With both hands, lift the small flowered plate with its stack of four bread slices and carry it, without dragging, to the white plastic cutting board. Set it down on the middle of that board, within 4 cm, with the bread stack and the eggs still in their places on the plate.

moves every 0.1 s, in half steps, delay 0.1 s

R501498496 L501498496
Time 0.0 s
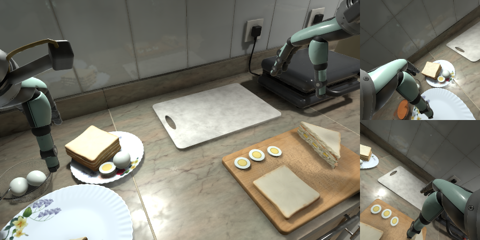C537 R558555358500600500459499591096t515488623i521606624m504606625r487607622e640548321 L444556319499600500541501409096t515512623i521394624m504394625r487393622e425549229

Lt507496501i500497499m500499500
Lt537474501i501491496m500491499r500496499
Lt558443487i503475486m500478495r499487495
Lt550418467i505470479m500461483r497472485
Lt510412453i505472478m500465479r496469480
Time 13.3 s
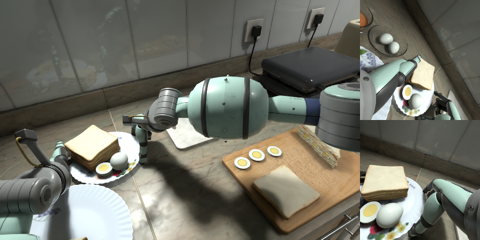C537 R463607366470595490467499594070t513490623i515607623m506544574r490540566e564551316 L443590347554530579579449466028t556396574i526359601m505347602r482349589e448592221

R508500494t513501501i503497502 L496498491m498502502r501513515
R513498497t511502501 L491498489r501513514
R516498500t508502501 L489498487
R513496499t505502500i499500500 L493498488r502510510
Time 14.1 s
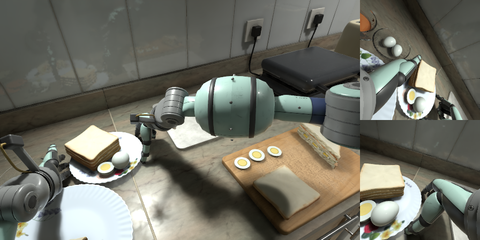C537 R466607368469595490467499594068t522491623i516603625m506544574r490540566e568552318 L440590345555529579578448465028t556396574i526359601m503347603r482361604e446591218

R505498489t499500500i499504499 L507496496r502500500
R499498489i499505498 L508496500
R494498486t499500499 L511496505r501498499
R490498485t498500500i500501500 L515498506
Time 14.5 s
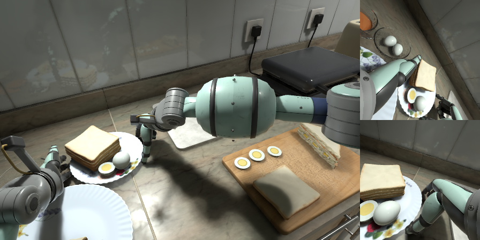C537 R465607367469595490467499594068t519492623i515606623m506544574r490540566e568552318 L441590344555529579578448465028t556396574i526359601m504347602r483358601e447592218

R490498483t501500500 L515498506r501500500
R492498483 L515498506m500501502r501501501
R492500483t506500500i501498501 L515496504m500501502r501504504
R492500483t505500500i502498501 L514498504m500501502r501504505
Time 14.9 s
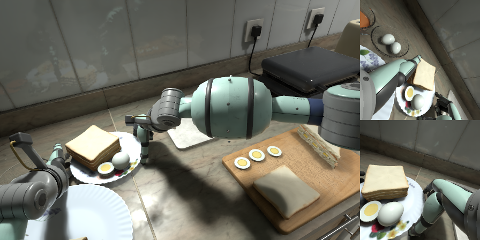C537 R464606366469595490467499594069t513491623i513607623m506544574r490540566e566552317 L443590346554529579578448466029t556396574i526359601m505345599r482352594e448592220

R492500483i504497501 L512498501m499502503r501506507
R492500483i504497502 L512498501m499503504
hold
Ri504496502
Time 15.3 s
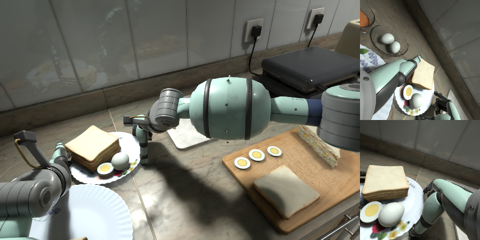C537 R463606366470595490468500595069t512491622i513607623m506544574r490540566e565551316 L443589346554530579579448466028t556396574i526359601m505347602r481350590e448592220

Lm498500500r503509510
Ri505495502 Lr503509511
Lr504511512
Lm498500499r504511513
Rt507501500 Lr504512514
Ri505495502 Lm498500500r504512514
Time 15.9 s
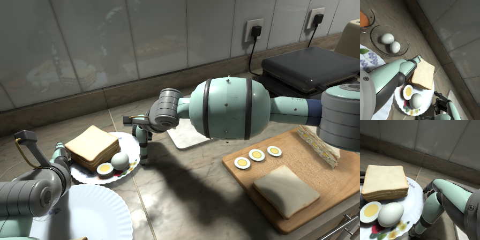C537 R463607366470595490468500595069t512491622i515606623m506544574r490540566e565551316 L443589346553530579579448466028t556396574i526359600m505347602r481351591e448592220

Lr504513515
Lm497500500r505514515
Lr505514516
Ri504494502 Lr505515516
Ri504492503 Lr505516517
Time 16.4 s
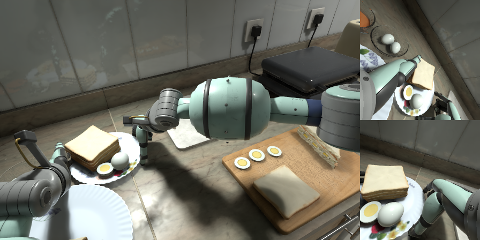C537 R463607366470595490468500595069t513491622i515606623m506544574r490540566e565552316 L443589346553530579579449467028t556396574i526359600m505348603r481351593e448592220

Rt506501501i504491503 Lm497499498r505518518
Ri504490503 Lr506518518
Ri504489504 Lm496499498r506519519
Ri504488503 Lm496497497r506520519
Ri504487503 Lr506521519
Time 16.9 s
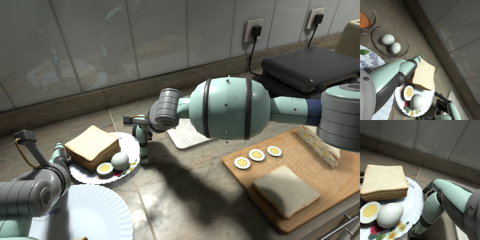C537 R463607366470595490468500595069t513490622i515605624m506544574r490540566e565551316 L443589346553531579579449467027t556396574i526359600m506349604r481353594e448592220

Lm495496497r506521519
Lm495496496r506522520
Ri504489503
Lm494493491
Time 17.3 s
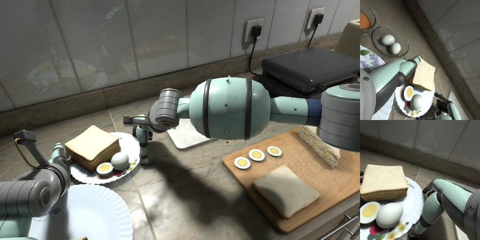C537 R463607366470595490469500595068t514490622i515602624m506544574r490540566e565552316 L443589346553531579580449467027t556396574i526359600m506349606r481353595e448592220

Lm494495493r507522520
Lm494495492r507523520
Lm494495492
R491498481 Lm493494492
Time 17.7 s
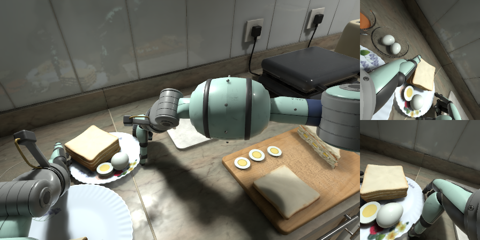C537 R463607366470595490469500595068t514490623i515603624m506544574r490540566e565552316 L442589346553531579580449467027t556396574i526359600m506349604r482353595e448592220

R491496481 L517496505r507524520
R491492481 L517492505m493494493
R491486481 L519488505m494496495r507524520
R491478481 L520482503m502501502
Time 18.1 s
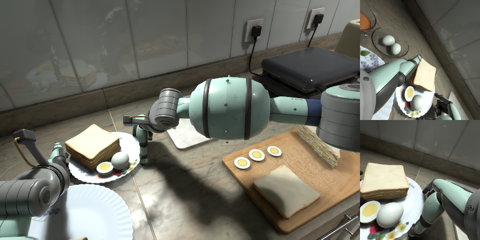C537 R463607366470595490469500595068t513490622i514603624m506544574r490540566e566551317 L442589346552531579580449467030t556396574i526359600m499343597r486356598e448592220

R489470478503496503500 L520476503506506493500m505503505
R489464478 L520472501
R489462478503494505500i506488503e481484495 L520472501507506496500r501520516
R489464480503494505500 L520474501m501501501
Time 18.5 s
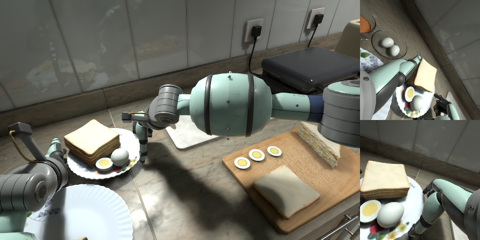C537 R464602366470595492469498595068t513490622i514603624m506544574r490540566e567549318 L442584346552531580580450467029t556396574i526359600m503345601r487358600e447591221

R489470480505496504500 L520478503507506496500m501500500r500518514
R489476478 L518482503m501500500r499516513
R489482478i507489503 L518490503m501501501r499515513
R489486480 L518494503506506493500r498514512
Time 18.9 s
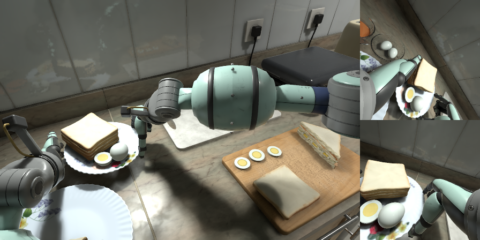C537 R464598366469595494469496595068t513490622i514603624m506544574r490540566e568547319 L443580346552530580581451466029t556396574i526359600m504345601r485359602e446590221

R489488480 Lm500501501r498513512
Lr499514512
Lm500502502r500513512
hold
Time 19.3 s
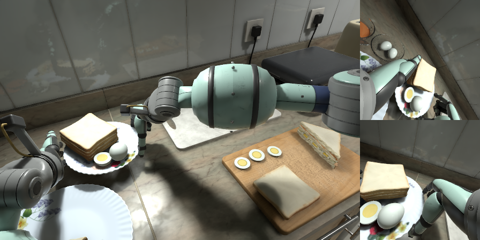C537 R464598366469595494469496595068t513490622i515603624m506544574r490540566e568547319 L443580346552529580580451466029t556396574i526359600m504345600r481357599e446591221

Lr501513512
Ri506488503 L520498503m501503503
R494490484 L523498506m501503504r502513512e504494522
R499490487 L528496510
R507490491 L534494513i500500499r502512511
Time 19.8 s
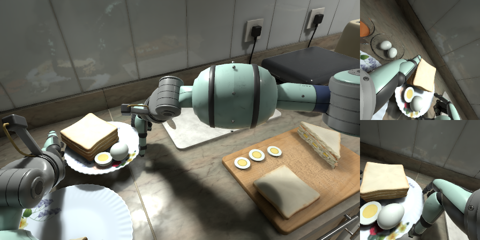C537 R464598367469595494469495595068t512490622i515603624m506544574r490540566e569547320 L444580346552529581580451466029t556396574i526359600m504345600r482356599e446590221

R514488495 L545496518m501504504r502512511
R522486502i506489503 L553494525
R531486508 L560492531i500496495m500504505r502511511
R540488513 L569492537m500505506
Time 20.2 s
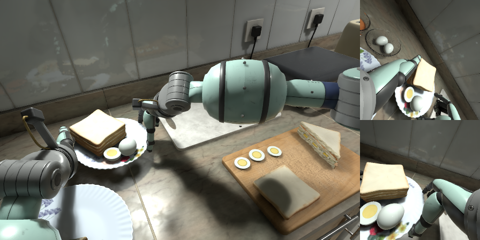C537 R471597371468595494469495595068t513490622i516603624m506544574r490540566e575547322 L450579350552529581580451466028t556396574i526361602m505345600r482356598e450591226

R549486518 L578492540r502511511
R558486524e532498511 L587490547
R565486528e534498511 L594490551i501497496m500506507r503512511
R566484531e537498508 L598490552
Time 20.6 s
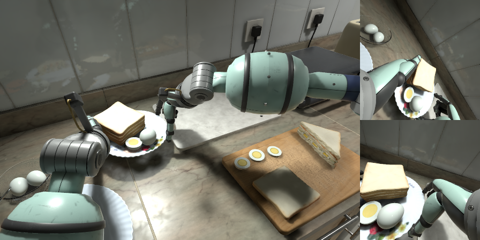C537 R486595380468595495469495595068t513490623i516603624m506544574r490540566e588546327 L464578360552529581580451466029t556396574i526359601m504345600r482356598e458592237

R566486531e533500507 L598492552e547484565
R564488530e530502504 L598494552e525470561
R564492530e526504503 L598496552e510456561
R562494530e522504502 L594498551e512452561
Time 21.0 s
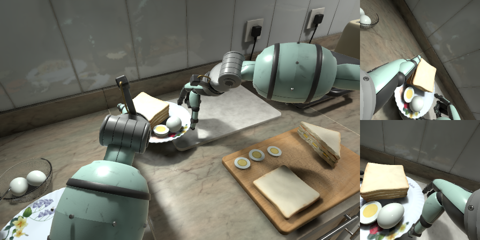C537 R502595390468595494470495595068t514490623i515603624m506544574r490540566e601546329 L481578370552529581580451466029t556396574i527359601m505345600r482356598e462587247

R564494532e518504501 L596498551e535462561
R564496532e515506500 L596500549e558474560
R564498532e511508499 L598500550e569476558
R564502530e505510497 L599506548e574476556
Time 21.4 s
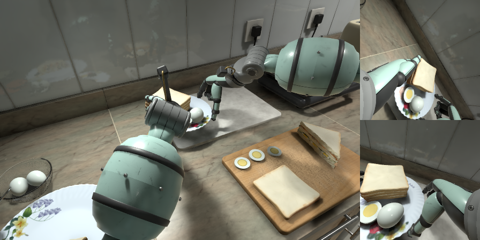C537 R519595401468595494469495595068t514490623i515603624m506544574r490540566e611545329 L497579381552529581580451466029t556396574i527359601m504345600r482356598e471582258

R562510530e499514498 L597512547m500507507r503511511e573472553
R553514525501494502500e490516497 L590516543e557462549
R546516521 L583516537m500507507r503510510e543452547
R536512514 L572512532m500508508r502510510e538452542
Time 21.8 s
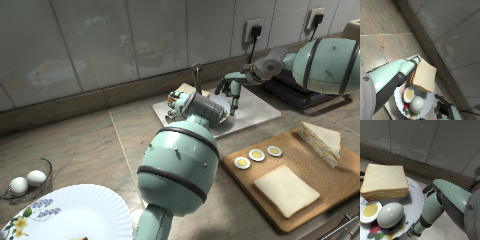C537 R534600410468595494469495595068t514490623i515603624m506544574r490540566e617547328 L513584391551529581580451466029t556396574i527359601m505345600r482355598e481577266

R528508510 L563508526m500508509e539456538
R520504503 L555504519e535458532
R513500499 L548496515m500509509e531458529
R502496494 L537494510e527466524
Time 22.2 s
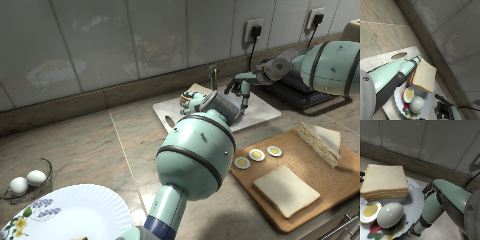C537 R542603415468595494469495595068t515490623i515603624m506544574r490540566e619548327 L521587396551529581580451466029t556396574i527359601m505346601r482356598e485570271

R494494490 L529494506m500509509e522474518
R487496486 Lm500509510r503509510e519478515
R486500484 L523494500m500510510
R484502481499494502500 L521494499504508495500m499509510e515478514
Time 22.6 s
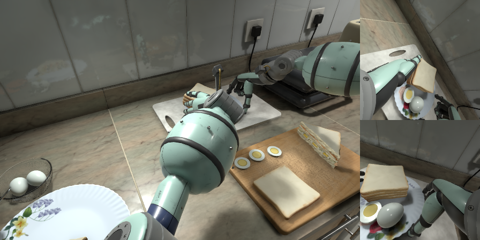C537 R544603416468595494469495595069t515490623i515603624m506544574r490540566e618549327 L522587397551529581580451466029t556396574i527359601m505346601r483355597e485567272

R484506481498494501500 L521496499502508494500m499509510e513476514
R482508483498494499500 L520492501500508494500e517476515
R482508483498496499500 L520492503r502511510e519476514
Lm499510510
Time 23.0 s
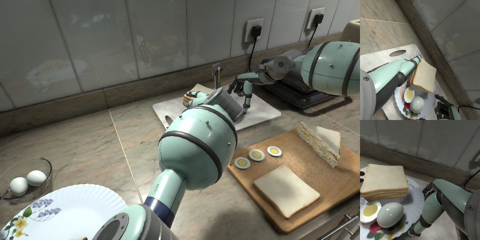C537 R544604416469595491469498595069t515490623i515603624m506544574r490540566e616549328 L522588397552531580580450467029t556396574i527359601m504346602r483355598e484564274

Lr502509509
R482506481 Lm499509509
Lm499509508
Lr502508508
hold
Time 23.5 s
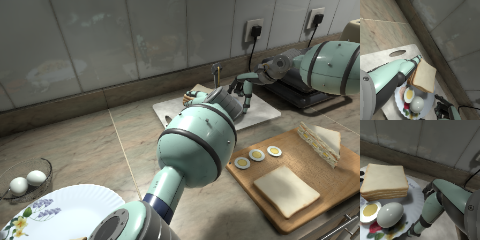C537 R544604416469595491469499595069t515490623i515603624m506544574r490540566e616549328 L522588397552530580580450467029t556396574i527359600m504346601r483356598e484564274

Lm499510510r502508508
hold
Lm499511511r502507507
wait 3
Lr502506507
hold
Lm499511512
Lr502507507
Lr502506507
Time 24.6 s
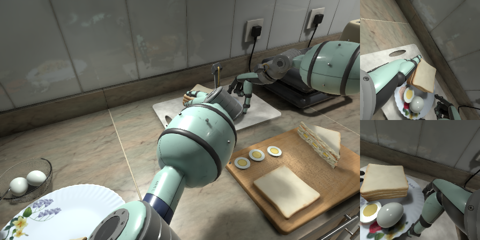C537 R544604416469595491469499595069t515490623i515603624m506544574r490540566e616549328 L522588397552530580580450467029t556396574i527359600m504346601r482355597e484564274

Lm500511511r502507507
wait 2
Ri507488503
Lm499512511
hold
Lm499512512
L519494497
R486506482 L518494497m499512512r502506506
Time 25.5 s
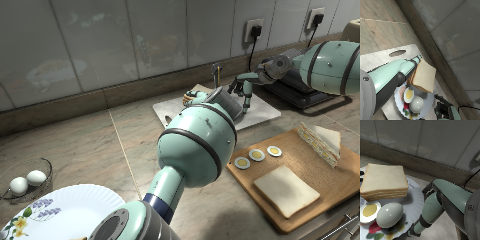C537 R544604416469595491469499595068t515490623i516602624m506544574r490540566e616549328 L522587397552530580580450467029t556396574i527359600m504346601r482356598e484564274

R490504485i506489503 L512494495e509488507
R493504488 L508494492e500486506
R497502489 L505492491504506495500r502504505e500486508
R499500489i504490503 L505496491e505494504
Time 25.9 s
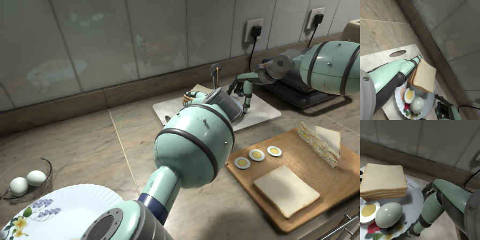C537 R544604416469594491469499595068t517489623i518601625m506544574r490540566e616549328 L521587396552530580579449466028t556396574i527359600m504348603r482358600e480563273

R500500492 L504496493e512502503
R502500492t500503500 L502496492e512504501
R504500493t499503500 L500498492m499508507r501500500
R507498496t498503500 L498496491r501499499
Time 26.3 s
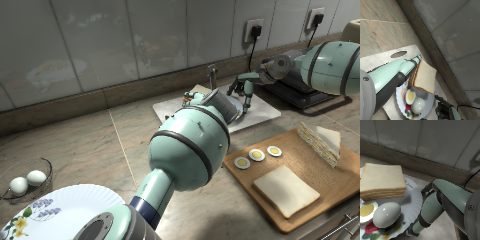C537 R545604417468594491468498595068t520489622i520599626m506544574r490540566e616549328 L520587395554529579579449466027t556396574i527359600m504351606r483360603e479564272

R509498496i500493501 L495496488r501498498
R516496500t498503501i499495501 L488492484m502503503r499497496
R524494504i498498500 L480492482m501494495r499497497
R522478502t498502500i497501499 L483478485m501492492
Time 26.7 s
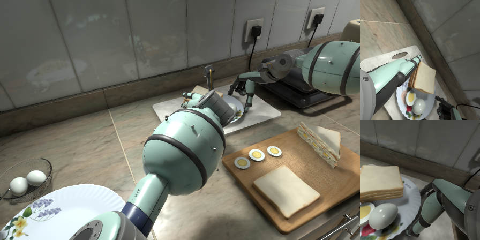C537 R547604419468594491467498594063t519490622i521593627m506544574r490540566e615549328 L517586393555528579578448464024t556396574i527359600m504356611r483357600e475565270

R516458496t498501500i496505499 L490458485m500492492
R518434488t498498501i496510498 L496436478e483472508
R526422480t498497501i497510497 L496424468e478468506
R533418470t499497500 L502420455e473472499
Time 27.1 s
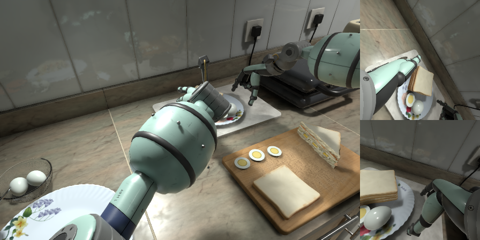C537 R551594419468594491467497594067t516490623i516601625m506544574r490540566e623544328 L515576390555528579578448464029t556396574i527359600m504347602r482355598e468561270

R535422462 L507422444e476478498
R537436454i500504499 L511436437e475486493
R538448452 L514446435e477490492
R533460457 L513460444e485494494
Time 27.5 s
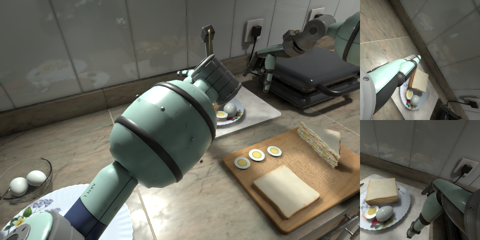C537 R559579411468594492467497595070t515488623i515603625m506544574r490540566e638539324 L516561377554528579578448464029t556396574i527359600m504347602r482355598e461558267

R525472463 L512474456i500500499
R515486477 L507488473
L503496490i500500499
R499500496 Li500496495
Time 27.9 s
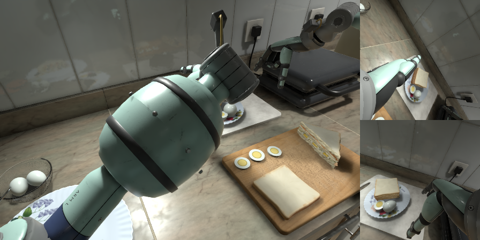C537 R563574405468594492467497594071t515488623i515605624m506544574r490540566e643537322 L518556369555528579578448464028t556396574i526361602m504347602r482355598e459558266

hold
hold
hold
hold
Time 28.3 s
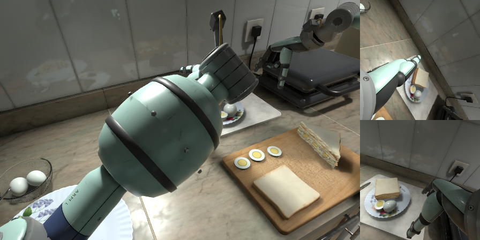C537 R563574405468594492467497594071t515488623i515605624m506544574r490540566e643537322 L518556370555528579578448464028t556396574i526360601m504347602r482355598e459558266

hold
hold
hold
hold
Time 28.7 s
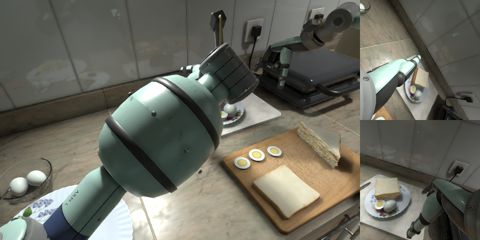C537 R563574405468594492467497594071t515488623i515605624m506544574r490540566e643537322 L518556370555528579578448464028t556396574i526360601m504347602r482355598e459558266

hold
hold
hold
hold
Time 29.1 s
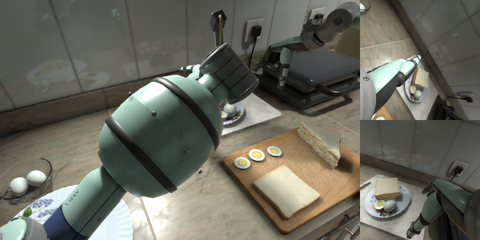C537 R563574405468594492467497594071t515488623i515605624m506544574r490540566e643537322 L518556370555528579578448464028t556396574i526359601m504347602r482355598e459558266

hold
hold
hold
hold
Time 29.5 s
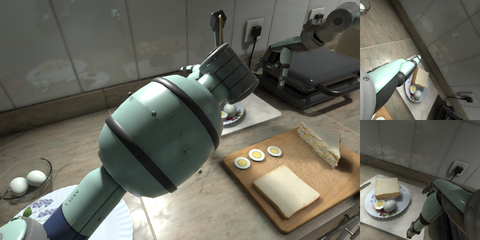C537 R563574405468594492467497594071t515488623i515605624m506544574r490540566e643537322 L518556370555528579578448464028t556396574i526359601m504347602r482355598e459558266

done
